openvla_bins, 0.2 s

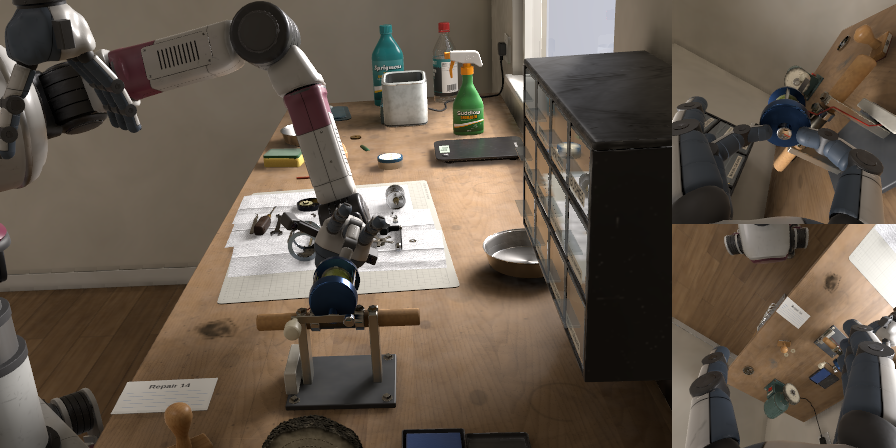R -321 -112 953, 8 93 36, 76 -29 58, 126, tips 0 -75 145, 23 74 147, 0 74 147, -23 74 147. L 3 67 1043, -5 32 -95, -35 88 32, 25, tips 0 22 128, 23 -88 139, 0 -20 130, -23 -88 139. Camera 578, -8 -93 -36

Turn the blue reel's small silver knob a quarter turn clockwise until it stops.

128 128 128 128 128 128 255 128 128 128 128 128 128 128 128 128 128 128 128 128 128 128 128 128 128 56 128 128 128 128 122 123 128 128 128 128 122 123
